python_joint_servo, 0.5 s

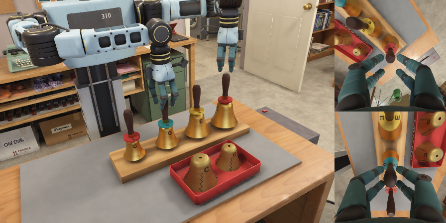R joints 89 -3 -89 76 -91 91 -101, 430 99 219, -1 0 -100, 100 -1 -1, 23, tips 19 -20 131, 19 20 131, -19 20 131, -19 -20 131. L joints 86 75 -73 110 -87 102 169, 430 349 284, 0 0 -100, -70 71 0, 26, tips 18 21 131, 19 -21 131, -19 -20 131, -19 21 131. Torso joints 709. Base. Camera 1104 -212 599, -79 37 -49, 46 88 -6
right.servo_j([1.562, -0.046, -1.549, 1.333, -1.582, 1.589, -1.756])
right.gripper.move(0.023)
right.move_thumb(0.019, -0.020, 0.131)
right.move_index(0.019, 0.020, 0.131)
right.move_middle(-0.019, 0.020, 0.131)
right.move_ring(-0.019, -0.020, 0.131)
left.servo_j([1.504, 1.309, -1.281, 1.913, -1.512, 1.788, 2.954])
left.gripper.move(0.026)
left.move_thumb(0.018, 0.021, 0.131)
left.move_index(0.019, -0.021, 0.131)
left.move_middle(-0.019, -0.020, 0.131)
left.move_ring(-0.019, 0.021, 0.131)
torso.move(0.709)
base.move(0.000, 0.000, 0.000)

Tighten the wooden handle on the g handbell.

right.servo_j([1.568, -0.049, -1.556, 1.329, -1.577, 1.588, -2.899])
right.move_index(0.019, 0.021, 0.131)
right.move_middle(-0.019, 0.021, 0.131)
left.servo_j([1.504, 1.310, -1.281, 1.913, -1.512, 1.787, 2.952])
left.gripper.move(0.025)
left.move_thumb(0.019, 0.021, 0.132)
left.move_index(0.019, -0.020, 0.131)
